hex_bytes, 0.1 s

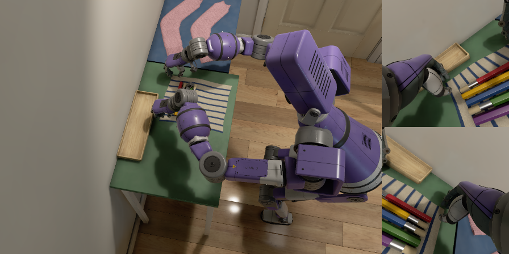R -92 1364 922, 0 100 0, -98 0 22, 22, tips 15 29 124, 24 66 125, 6 66 125, -10 41 66. L -134 1364 718, 1 100 0, 98 -1 -21, 22, tips 15 -28 125, 24 -65 126, 6 -66 125, -10 -40 66. Base. Camera 1402, -1 90 43, 100 2 0

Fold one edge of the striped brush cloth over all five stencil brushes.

7F47FC830800800800C468008008008008008008008008008008008007FA804830800800800C46800800800800800800800800800800800800800800800
